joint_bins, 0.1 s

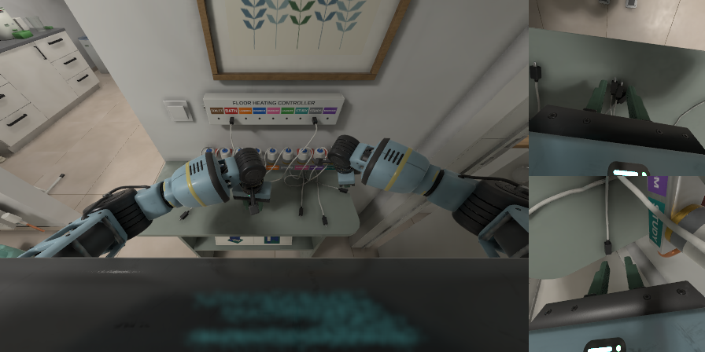R joints 74 39 -80 89 45 -95 149, 522 -315 72, 18 -42 -89, 96 -11 24, 28. L joints 65 16 -72 95 57 -98 65, 413 36 66, 0 0 -100, 11 99 0, 36. Torso joints 505. Base. Head 0 51. Camera 107 0 605, 63 0 -77, 0 -100 0

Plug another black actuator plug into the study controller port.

127 128 128 128 128 129 128 64 128 128 128 128 128 129 128 82 128 128 128 128 128 128
